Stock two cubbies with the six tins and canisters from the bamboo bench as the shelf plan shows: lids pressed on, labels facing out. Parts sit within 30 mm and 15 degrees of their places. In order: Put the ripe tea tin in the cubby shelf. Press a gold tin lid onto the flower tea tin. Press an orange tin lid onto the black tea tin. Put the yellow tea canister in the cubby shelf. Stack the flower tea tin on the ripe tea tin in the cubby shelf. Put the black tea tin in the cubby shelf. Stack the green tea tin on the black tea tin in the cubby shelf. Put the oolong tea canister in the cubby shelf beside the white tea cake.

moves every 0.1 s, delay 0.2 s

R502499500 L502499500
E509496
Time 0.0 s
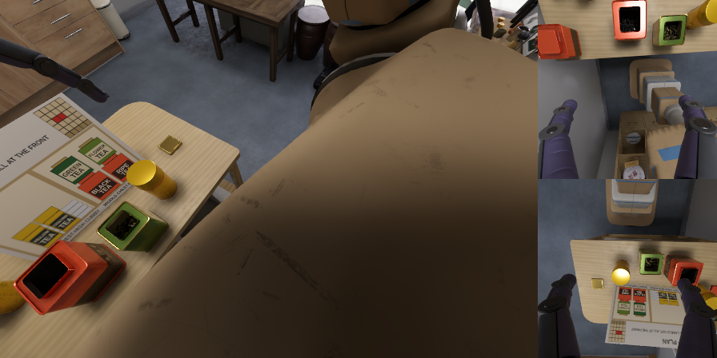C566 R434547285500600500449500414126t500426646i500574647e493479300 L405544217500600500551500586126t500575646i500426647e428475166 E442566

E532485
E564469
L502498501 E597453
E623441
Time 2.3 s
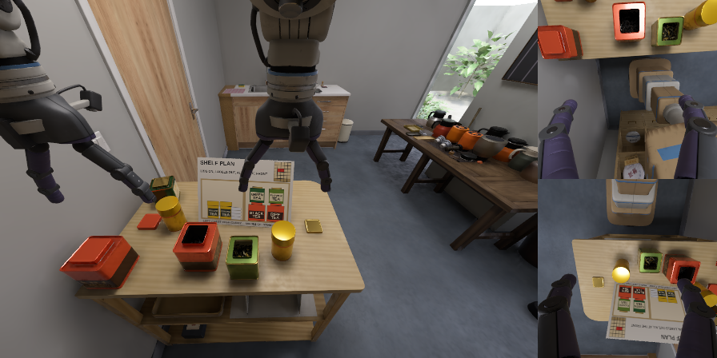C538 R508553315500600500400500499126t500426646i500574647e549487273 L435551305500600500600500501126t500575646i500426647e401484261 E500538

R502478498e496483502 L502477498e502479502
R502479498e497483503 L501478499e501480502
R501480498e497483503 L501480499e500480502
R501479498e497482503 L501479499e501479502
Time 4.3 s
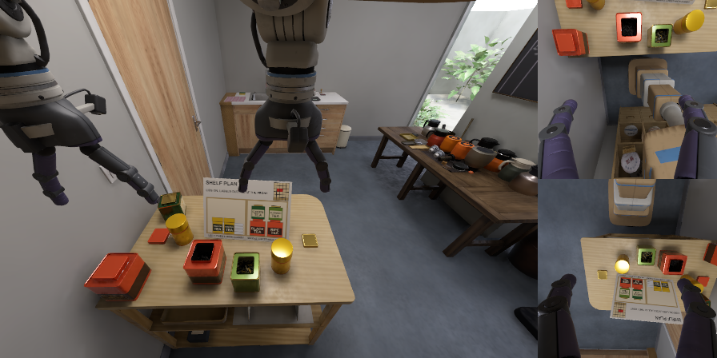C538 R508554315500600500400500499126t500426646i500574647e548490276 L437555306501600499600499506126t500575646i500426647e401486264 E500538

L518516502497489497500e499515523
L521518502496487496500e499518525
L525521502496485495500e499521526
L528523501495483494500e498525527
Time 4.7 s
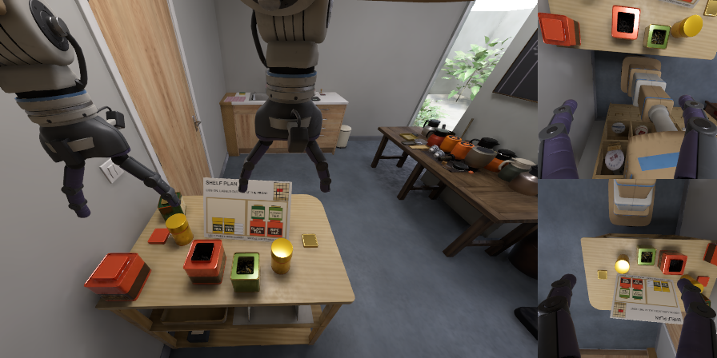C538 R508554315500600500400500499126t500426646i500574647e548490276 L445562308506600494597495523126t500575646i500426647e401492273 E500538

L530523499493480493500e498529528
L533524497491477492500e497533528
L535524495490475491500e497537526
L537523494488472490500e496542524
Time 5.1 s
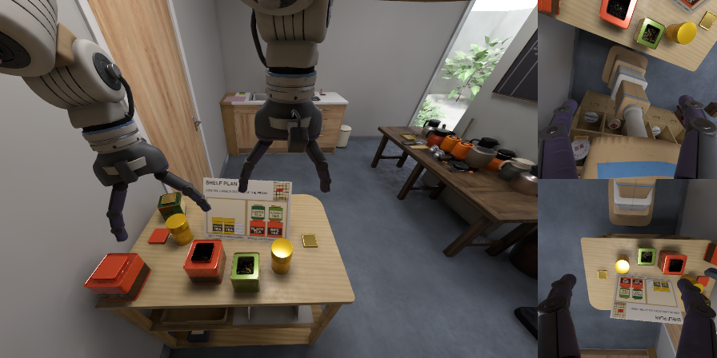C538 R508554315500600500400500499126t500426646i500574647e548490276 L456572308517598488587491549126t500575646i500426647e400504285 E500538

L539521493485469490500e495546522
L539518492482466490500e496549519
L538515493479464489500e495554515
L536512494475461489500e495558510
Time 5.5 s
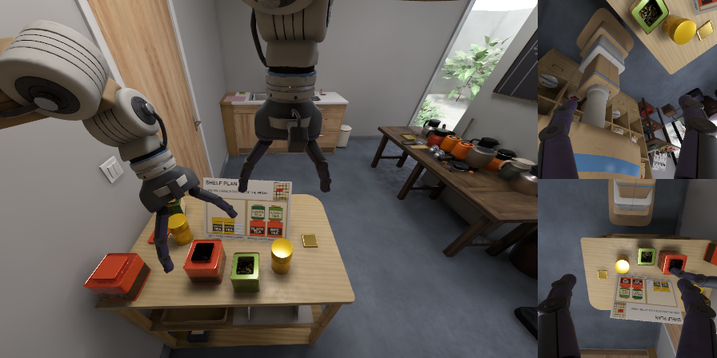C538 R508554315500600500400500499126t500426646i500574647e548490276 L473581305538590480555496583126t500575646i500426647e399523294 E500538

L532509496471460490500e494556503
L529507498467459490500e493557500
L525504502464458491500e494558493
L519504506462459492500e494555488
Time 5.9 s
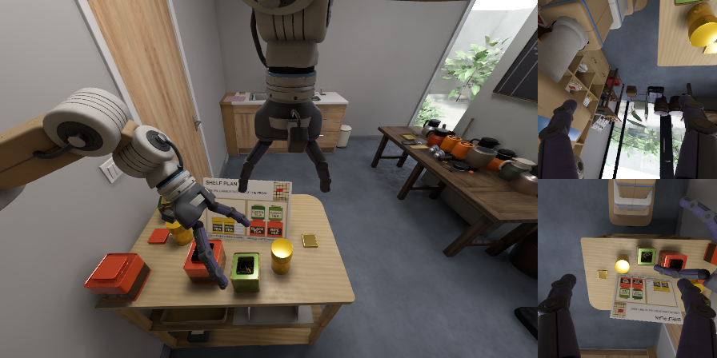C538 R508554315500600500400500499126t500426646i500574647e548490276 L488586304565572475500532595126t500575646i500426647e396547296 E500538

L514505510458458492500e493555482
L507506514457459492500e493551477
L500509516456461492500e493547473
L494512518455462492500e493544469
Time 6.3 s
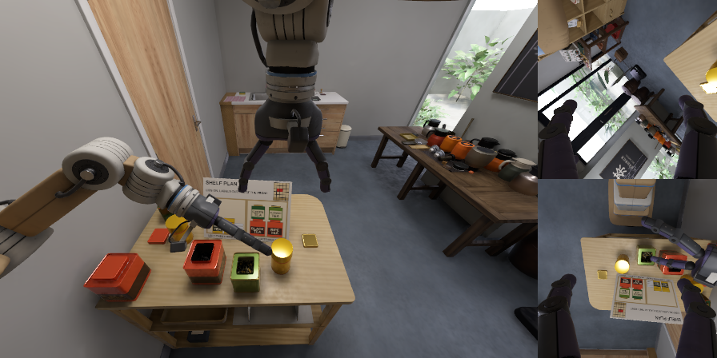C538 R508554315500600500400500499126t500426646i500574647e548490276 L494588309585550485460580545126t500575646i500426647e394570289 E500538

L488515518456463492500e494539467
L483518518456464492500e494535465
L479521517457466491500e494529465
L476522515460469491500e495524465
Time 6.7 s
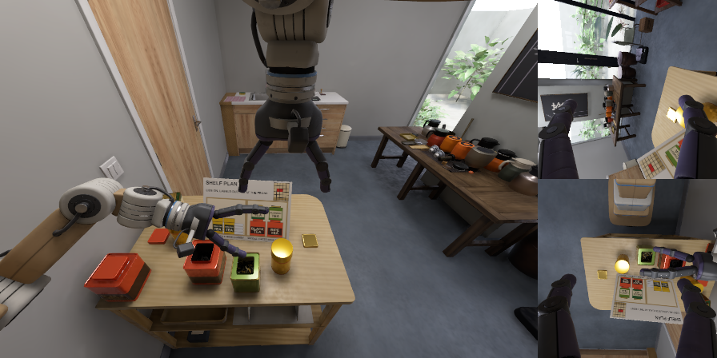C538 R508554315500600500400500499126t500426646i500574647e549490276 L489594319593536507469588463126t500575646i500426647e391587275 E500538

L473524512462470491500e496521466
L473524509465472492500e496517468
L473524507469475492500e496513470
L474521504473478493500e497509474
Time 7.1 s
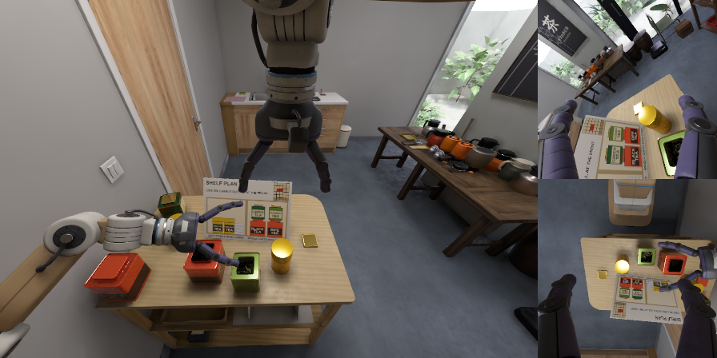C538 R508554315500600500400500499126t500426646i500574647e549490276 L475606326589534531512547413126t500575646i500426647e389596260 E500538

L476520502477480494500e497507477
L479517500481483495500e498505480
L482513499485486496500
L486510499488489497500
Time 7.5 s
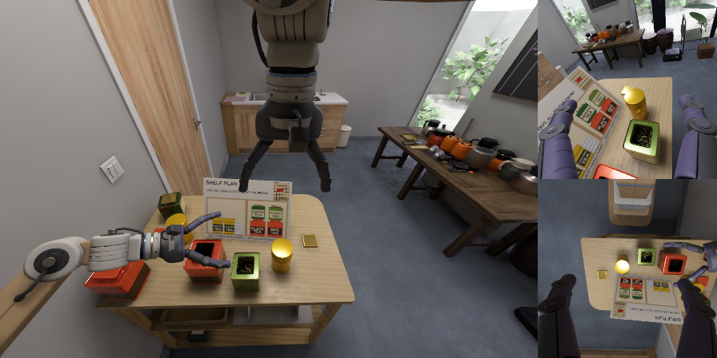C538 R508554315500600500400500499126t500426646i500574647e549490277 L464615328582538543540514410126t500575646i500426647e388600250 E500538

L491507499492492498500
L496503499496496499500
hold
hold
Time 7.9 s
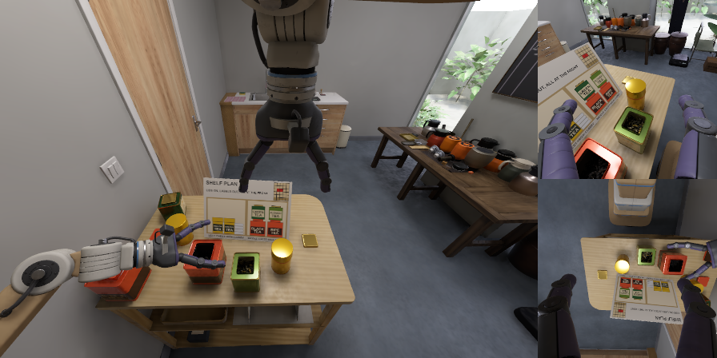C538 R508554315500600500400500499126t500426646i500574647e549490277 L460618328579540546549503413126t500575646i500426647e387600245 E500538

hold
L501499498
hold
R501501498
R501505498499500501500
R500510497497500502500
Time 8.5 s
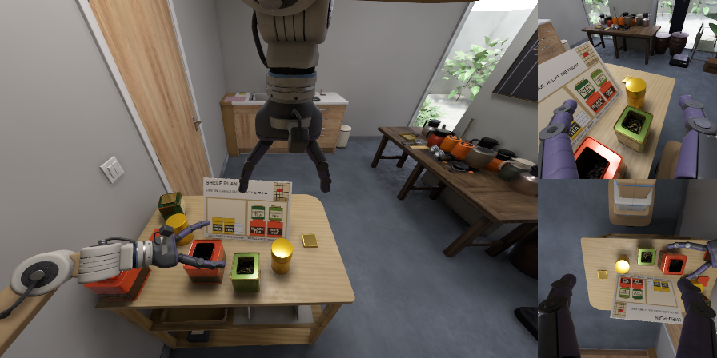C538 R508555315500600500400500499126t500426646i500574647e549491277 L460618328579541546549504413126t500575646i500426647e387600245 E500538

R498515496496500503500
R495520495495500504500
R493524494493500505500
R491528492492500507500
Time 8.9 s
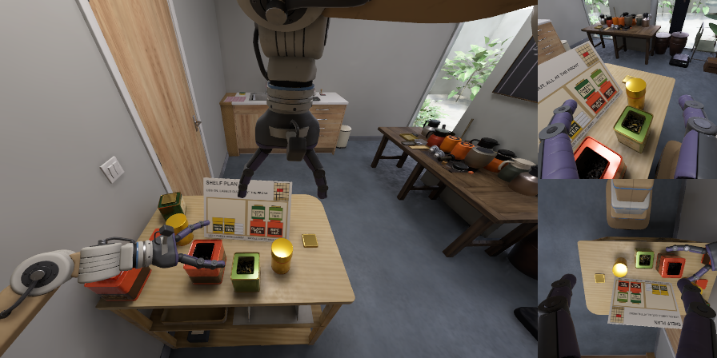C538 R507561314496600494400496500126t500426646i500574647e552494283 L460618328579541546549504413126t500575646i500426647e387600245 E500538

R488529491492502509500
R486529489491503511500
R483528488490505513500e520539528
R481525488490508515500e522546528
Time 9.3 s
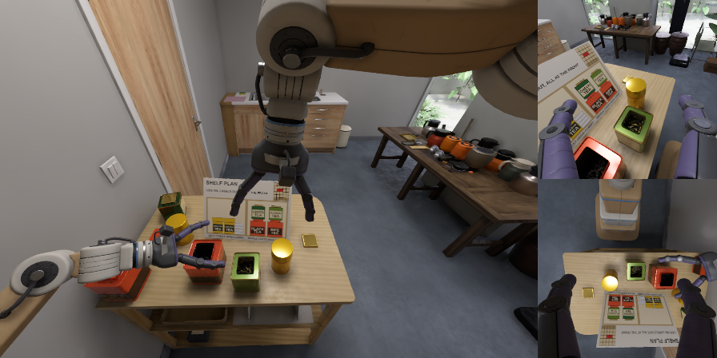C538 R500574310484597481401485503126t500426646i500574647e559505294 L460618328579541546549504413126t500575646i500426647e387600245 E500538

R480521489490511516500e525549524
R480517491489514518500e528553520
R481512495488518519500e528560515
R484508501487522519500e530563510
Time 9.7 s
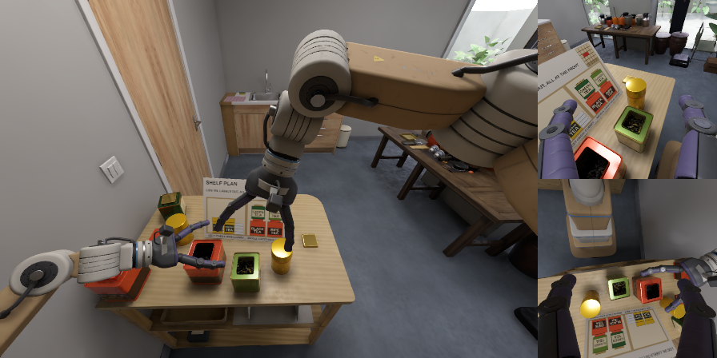C538 R492583306463588472408467519126t500426646i500574647e570526304 L460618327579541546549504413126t500575646i500426647e387600245 E500538

R490506508486526519500e532565502
R496504515484530519500e534565494
R505505522483532517500e533564486
R514506528483534515500e531560479
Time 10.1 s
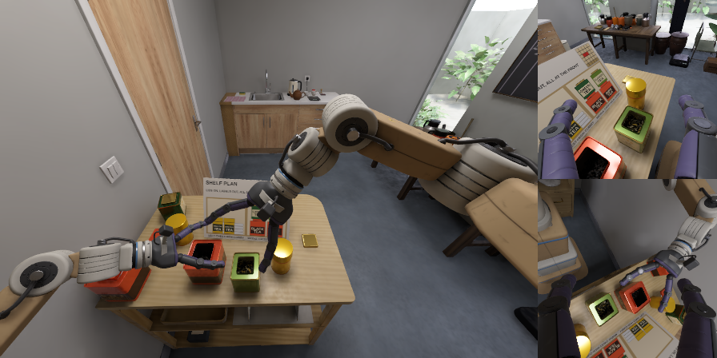C538 R484586309431568475433452556126t500426646i500574647e583554305 L460618327579541546549504413126t500575646i500426647e387600245 E500538

R524510531483535513500e531556472
R533514533483536511500e530551466
R542519533483537510500e530545462
R549522529484536508500e528538460
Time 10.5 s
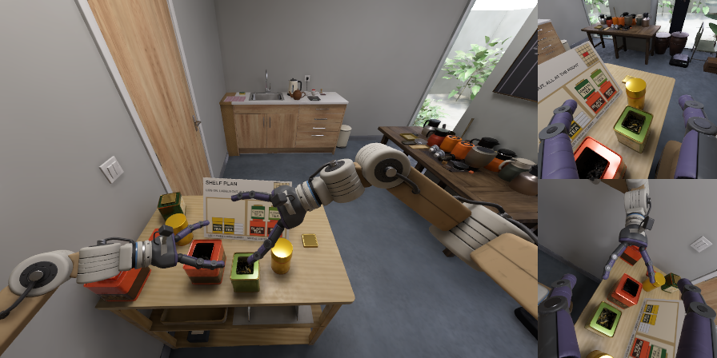C538 R493591325412547506488466593126t500426646i500574647e597578294 L460618327579541546549504413126t500575646i500426647e386600245 E500538

R554525525485535506500e526532458
R556525520486533504500e523525459 L501498499
R555524514488530503500e520518462
R553522509490527502500e518513465
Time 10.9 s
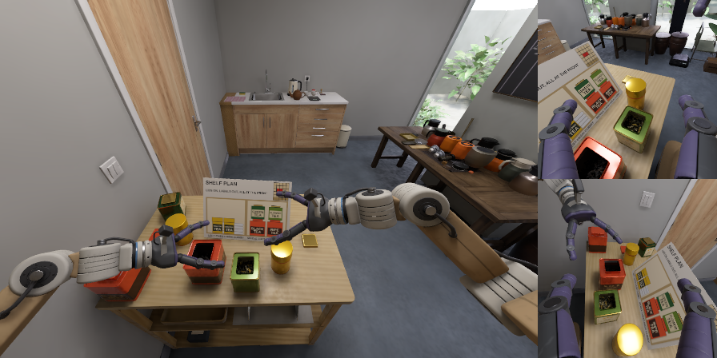C538 R512600337418544537534486593126t500426646i500574647e608592276 L460618327579541546549504413126t500575646i500426647e386600245 E500538

R549519505491524502500e516509468
R544516501493521501500e513506473
R537512499495517500500e510504478
R530509498496514499500e507502483
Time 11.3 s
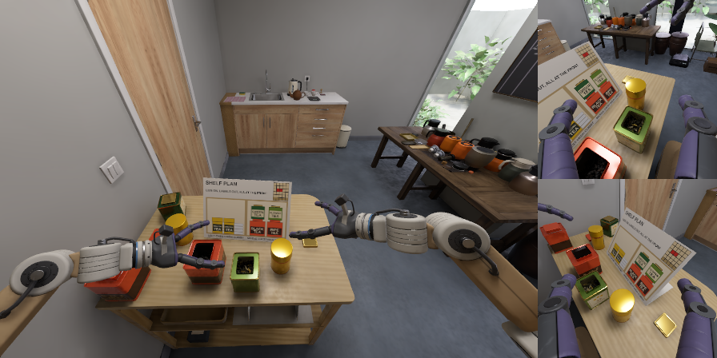C538 R535610341435549558568502574126t500426646i500574647e616596262 L460618328579541546549504413126t500575646i500426647e386600245 E500538

R521506498497510499500e505501489
R514504498498506500500e503500493
R506501498499503500500
hold
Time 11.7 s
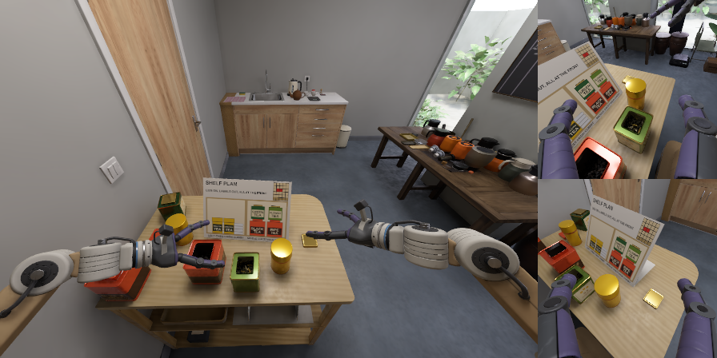C538 R548614342447553566580505559126t500426646i500574647e619596256 L460618328579541546549504413126t500575646i500426647e386600246 E500538

hold
hold
hold
hold
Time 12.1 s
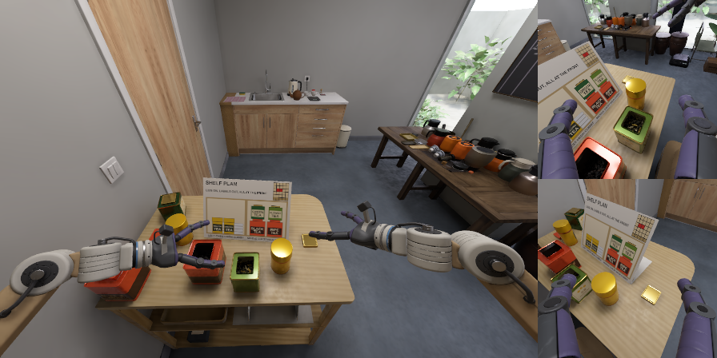C538 R549614341449554567581505558126t500426646i500574647e619596256 L460618328579541546549504413126t500575646i500426647e386600246 E500538

hold
R500497498
hold
R501498498
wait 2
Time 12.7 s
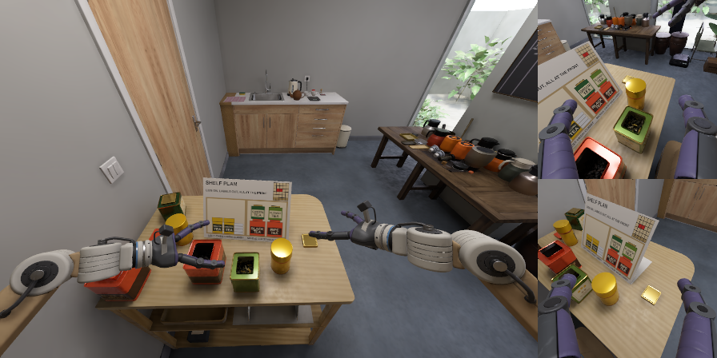C538 R549614341449554567581505558126t500426646i500574647e619596256 L460618328579541546549504413126t500575646i500426647e386600245 E500538

L494501498499498500500
L486503497499495500500
L476506495499492501500
L467509494499490501500
L458512493498487501500
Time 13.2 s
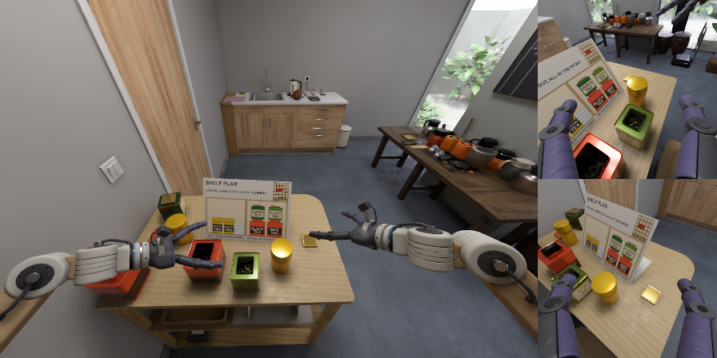C538 R549614341448554567581505558126t500426646i500574647e619596256 L454620327575542551555503416126t500575646i500426647e384600240 E500538

L452515492497485501500
R500499499 L450515492497484501500
L450515493497483501500
L449516493497483501500
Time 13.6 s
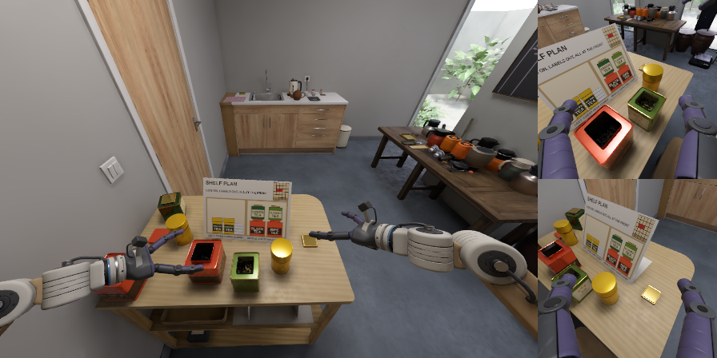C538 R549614341448554567581505558126t500426646i500574647e619596256 L436626325565544562569501427126t500575646i500426647e381596226 E500538

L450516493498484502500
L451515493498484502500
L450515493497483501500
L451515493497483501500
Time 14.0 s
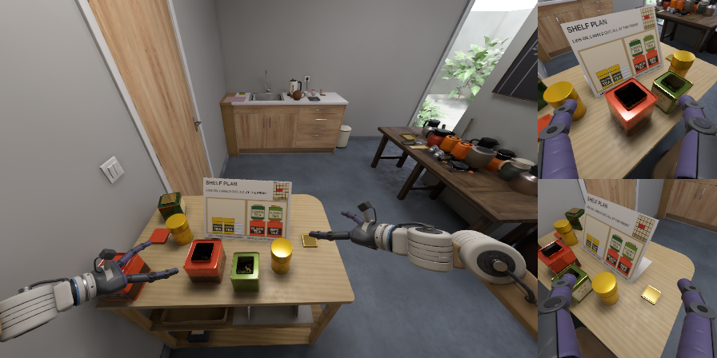C538 R549614341448554567581505558126t500426646i500574647e619596256 L411634322545549575586499449126t500575646i500426647e382594215 E500538

L450516493497483501500
L450515493497484502500
L449515493497483502500
L451515493497483501500
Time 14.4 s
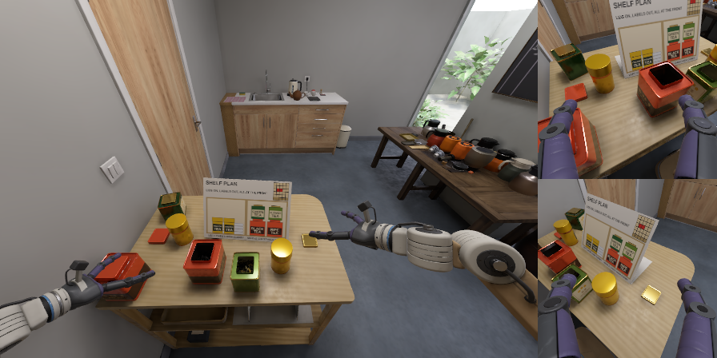C538 R549614341448554567581505558126t500426646i500574647e619596256 L388641320525553581596499471126t500575646i500426647e384594210 E500538

L454514494497484501500
L460512495498487502500
L468510495498489502500
L479505496498492501500
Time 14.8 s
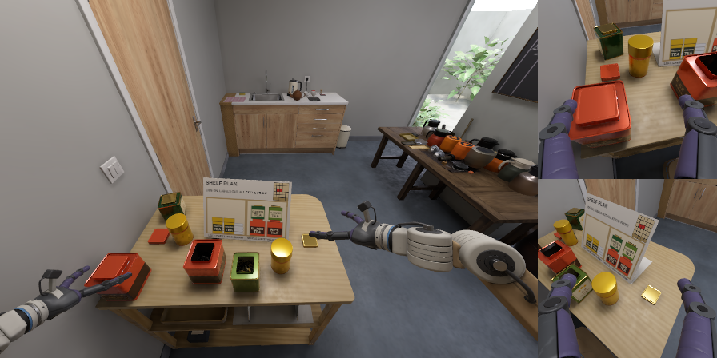C538 R549614341449554567581505558126t500426646i500574647e619596256 L367648317506556583600499493126t500575646i500426647e385595210 E500538

L489502498499496500500
L495500499500498500500
hold
hold
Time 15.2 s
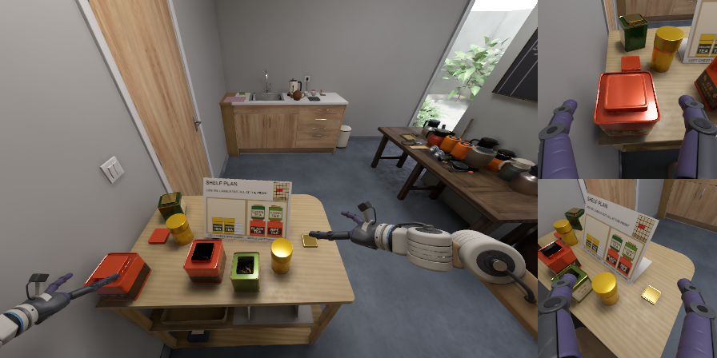C538 R549614341449554567581505558126t500426646i500574647e619596256 L361650316500557582600499500126t500575646i500426647e385595211 E500538

hold
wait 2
L502497498
hold
hold
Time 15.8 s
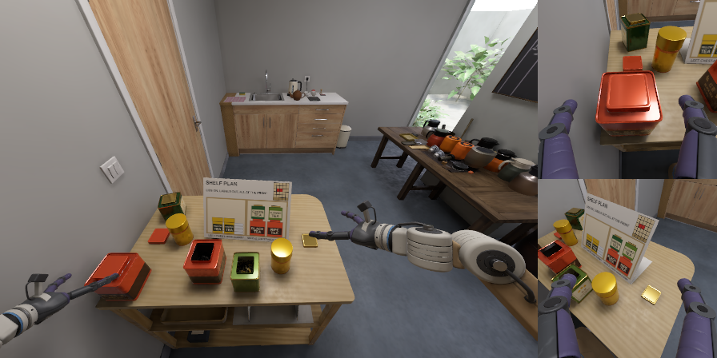C538 R549614341449554567581505558126t500426646i500574647e620596256 L361650316499557582600500501126t500575646i500426647e385595210 E500538

hold
L501501502
L501504505
L501508510500500501500
